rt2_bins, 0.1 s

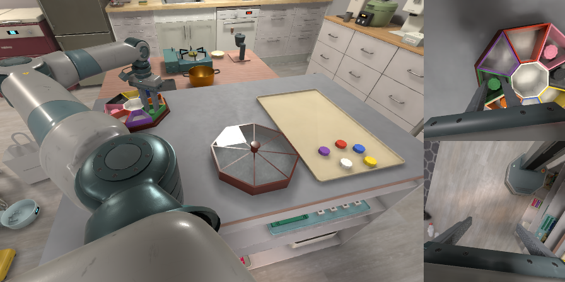R 437 -394 294, 0 0 -100, 0 100 0, 128. L 192 826 31, 0 0 -100, -64 77 0, 40. Base. Head 62 44. Camera 90 74 536, 34 63 -70, 88 -47 0

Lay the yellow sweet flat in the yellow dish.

0 128 128 128 128 128 128 0 129 127 139 128 128 128 176 128 128 128 128 128
